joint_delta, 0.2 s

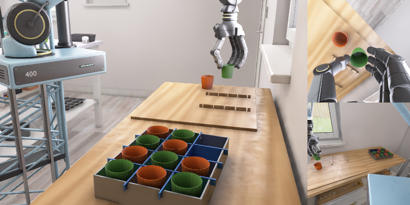R joints -73 44 -15 82 13 53 -12, 402 703 126, 1 3 -100, 39 92 3, 49, tips 0 -37 176, 30 32 178, 0 36 179, -30 33 178. Torso joints 544. Camera 1111 -466 356, -67 68 -29, 71 70 0

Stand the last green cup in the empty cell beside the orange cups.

R516464487541503499466485t500502499i500500500m500494499r500500500
